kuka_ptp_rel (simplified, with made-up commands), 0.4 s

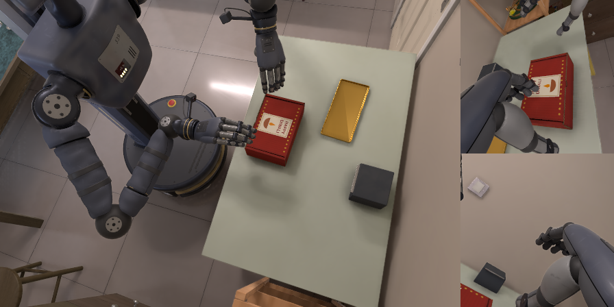R joints 49 43 -81 132 -42 -79 87, 525 -93 188, 86 8 -50, 49 4 87, 85, tips 15 -3 124, 21 97 126, 4 97 126, -12 97 122, -27 97 106. L joints 58 39 -42 107 79 -84 -5, 511 116 178, -6 -3 -100, -50 87 0, 85, tips 15 4 125, 21 -97 126, 4 -97 125, -12 -97 122, -28 -97 106. Torso joints 534. Base. Camera 736 -380 989, -27 26 -93, 92 36 -16

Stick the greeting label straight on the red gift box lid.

R: PTP_REL {A1 0.00, A2 -0.06, A3 -0.02, A4 0.07, A5 -0.04, A6 -0.10, A7 -0.10}
R: GRIP(85.1)
L: PTP_REL {A1 0.04, A2 1.15, A3 0.90, A4 0.76, A5 1.12, A6 -0.58, A7 -0.10}
L: GRIP(85.2)
L: SET_little({little_x -0.1, little_y 0.2, little_z 0.4})
